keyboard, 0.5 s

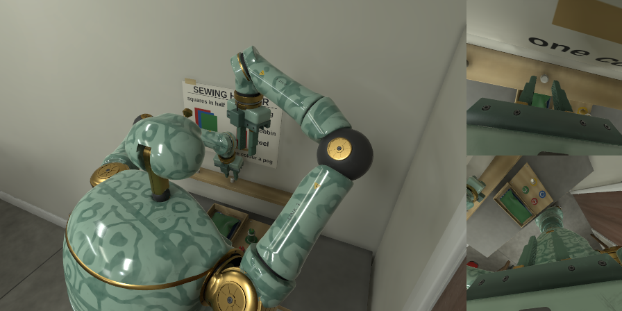R 38 395 665, 0 100 0, 63 0 -77, 30. L -3 741 1015, 14 94 31, 91 1 -42, 32. Base. Camera 1749, 0 53 85, 100 -1 0

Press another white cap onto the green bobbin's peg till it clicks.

L> d2 f11 w2
